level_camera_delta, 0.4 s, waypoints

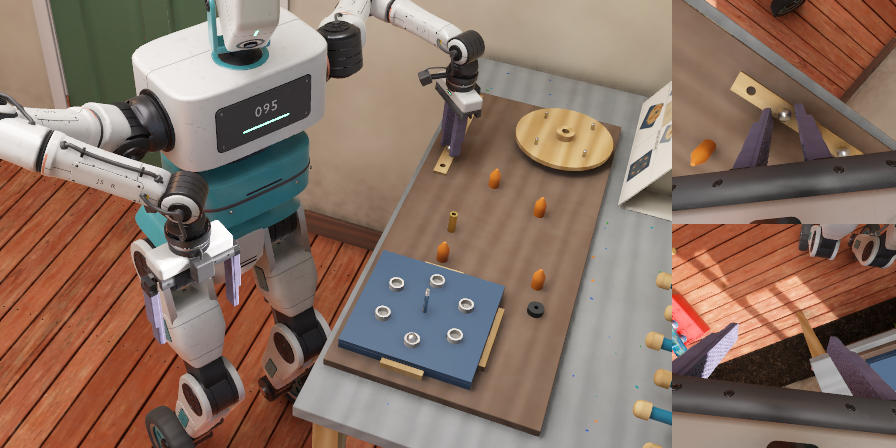R -187 1132 982, 0 100 0, 79 0 61, 128. L 309 1269 1630, 0 100 -1, -37 0 93, 32. Base. Camera 1312, 3 68 73, 100 -4 0

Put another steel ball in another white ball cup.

R500500500 L500500500500500500478 B500500500
